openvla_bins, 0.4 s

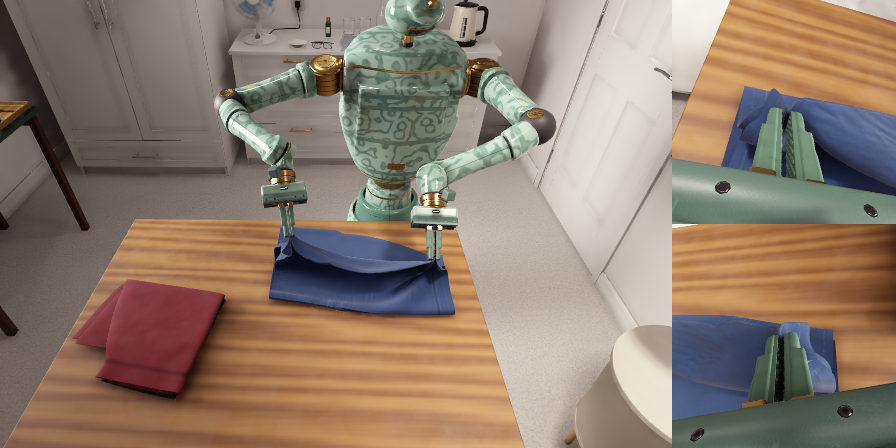R -117 20 1074, 15 97 -18, -98 12 -14, 4. L 245 78 1077, -6 96 -26, -100 -5 2, 6. Base. Camera 866, 0 -77 -64

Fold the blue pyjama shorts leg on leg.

128 127 162 126 123 124 11 129 128 145 123 128 128 16 128 128 128
